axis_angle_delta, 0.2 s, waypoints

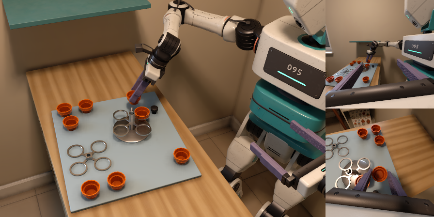R 424 -448 98, 32 -34 -89, -73 -68 0, 56. L 402 104 283, -25 -97 -7, -96 23 14, 128. Camera 1064 321 901, -54 -52 -66, -72 69 5

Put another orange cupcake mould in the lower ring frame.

right position: 4.8 1.2 0.5; rotation: -0.08 -0.07 -0.99 5.5; gripper: 5.4
left position: 0.0 0.0 0.0; rotation: -0.63 -0.08 0.77 0.1
